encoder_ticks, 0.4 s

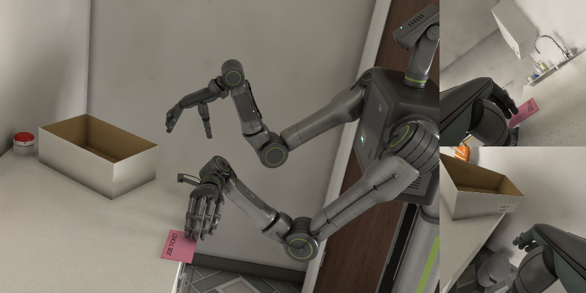R joints 51 -6 104 -10 -116 11, 703 -90 92, 0 0 -100, 100 0 0, 114, tips 18 -13 147, 25 124 148, 5 125 149, -15 125 145, -33 123 122. L joints 29 -6 96 -91 -99 58, 618 386 7, 4 71 -71, -3 -71 -71, 26, tips 17 -34 148, 25 -78 149, 5 -78 150, -15 -78 145, -33 -81 130. Torso joints 688. Camera 545 1534 783, 3 -91 -41, -99 -9 14
2625,1985,3230,1939,732,2175,114,18,-13,147,25,124,148,5,125,149,-15,125,145,-33,123,122,2373,1974,3136,1015,920,2712,26,17,-34,148,25,-78,149,5,-78,150,-15,-78,145,-33,-81,130,688

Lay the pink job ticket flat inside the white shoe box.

2625,1985,3230,1939,732,2175,114,18,-13,147,25,124,148,5,125,149,-15,125,145,-33,123,122,2371,1979,3139,1020,921,2712,20,17,-38,148,25,-75,149,5,-73,150,-15,-75,145,-33,-77,130,688
